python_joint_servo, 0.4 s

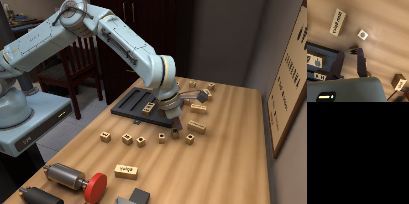R joints -29 57 -49 75 43 66 103, 736 83 62, 30 16 -94, 46 -89 0, 34. Torso joints 448. Base. Camera 843 -388 449, -32 78 -54, 93 37 -1
arm.servo_j([-0.510, 0.990, -0.853, 1.301, 0.757, 1.146, 1.799])
arm.gripper.move(0.034)
torso.move(0.448)
base.move(0.000, 0.000, 0.000)

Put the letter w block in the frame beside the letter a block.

arm.servo_j([-0.451, 1.131, -0.901, 0.960, 0.346, 1.601, 1.922])
